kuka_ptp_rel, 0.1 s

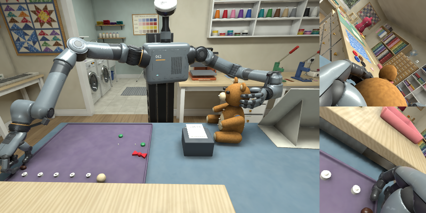R joints 79 93 -127 73 112 -12 18, 504 -710 20, 0 0 -100, 88 -47 0, 10, tips 17 27 107, 26 65 109, 6 43 75, -13 40 67. L joints 9 65 -4 97 151 -65 10, 502 229 215, -38 -92 -1, -92 38 2, 96, tips 17 17 120, 28 -95 125, 6 -100 125, -17 -94 121. Torso joints 626. Base. Camera 1067 -293 469, -88 22 -42, 24 97 -2

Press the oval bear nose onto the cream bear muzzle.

R: PTP_REL {A1 -0.64, A2 -0.40, A3 0.11, A4 -0.23, A5 0.20, A6 0.52, A7 0.04}
R: GRIP(10.2)
L: PTP_REL {A1 -0.05, A2 0.01, A3 0.04, A4 0.00, A5 0.03, A6 -0.03, A7 -0.03}
L: GRIP(83.8)
